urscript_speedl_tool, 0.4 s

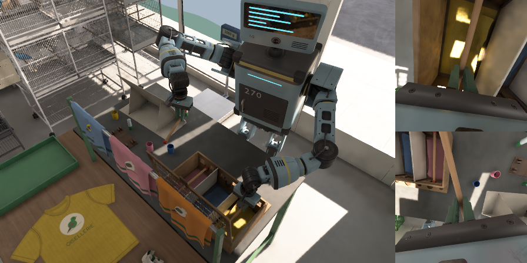R -79 922 988, -2 100 -7, -93 1 36, 11. L 209 1153 645, -5 100 -6, -73 1 69, 11. Base. Camera 1242, 0 72 70, 100 0 0

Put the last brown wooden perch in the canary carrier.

speedl(in_tool([0.000, 0.000, 0.000, 0.00, 0.00, 0.00]), a=5) # right
rq_move(255) # right
speedl(in_tool([-0.003, 0.000, 0.022, 0.00, 0.00, 0.00]), a=5) # left
rq_move(254) # left
set_base([0.000, 0.000, 0.000])
